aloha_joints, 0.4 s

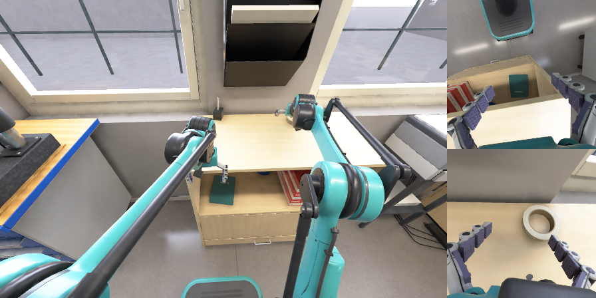R joints 15 34 98 0 43 0, 812 -389 473, 71 -19 -68, -26 -96 0, 116. L joints -18 5 104 0 90 18, 459 39 415, 0 0 -100, 0 100 0, 116. Torso joints 9. Camera 56 -4 967, 73 -4 -69, -5 -100 0
[-0.315, 0.090, 1.821, -0.001, 1.570, 0.315, 1.00, 0.264, 0.592, 1.709, -0.001, 0.747, 0.004, 1.00, 0.009]

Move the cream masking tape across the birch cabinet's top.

[-0.315, 0.089, 1.821, -0.001, 1.570, 0.315, 1.00, 0.324, 0.767, 1.589, 0.002, 0.745, -0.002, 1.00, 0.009]
